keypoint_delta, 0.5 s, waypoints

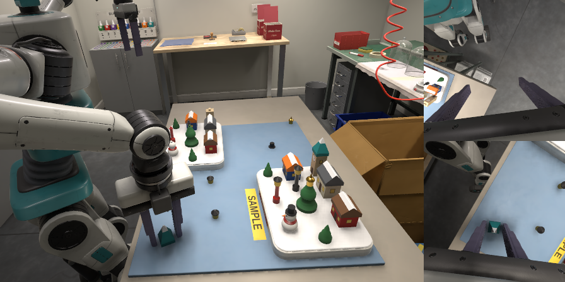R -126 449 387, -5 99 11, 92 0 39, 42. L -325 209 1092, 0 100 0, -55 0 83, 128. Base. Camera 473, -3 51 86, 100 6 0

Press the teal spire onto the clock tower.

R500500500539499517461499484 L500500500 B500500500
